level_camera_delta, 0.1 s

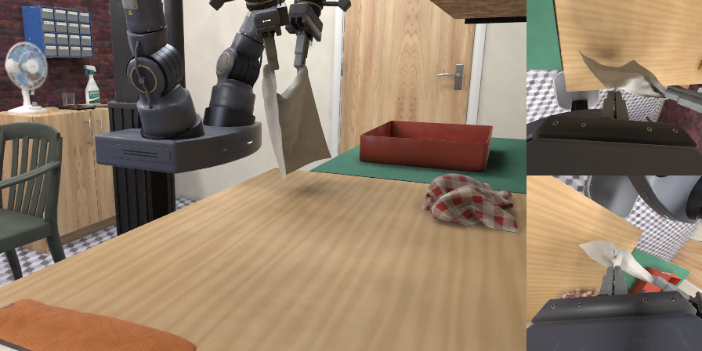R 21 -1 1041, 18 91 37, -9 -36 93, 2. L 85 -3 1168, -15 94 -30, -42 -34 -84, 2. Base. Camera 281, 0 22 97, 100 0 0

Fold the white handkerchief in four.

R500500500500500500498 L500500500500500500498 B500500500
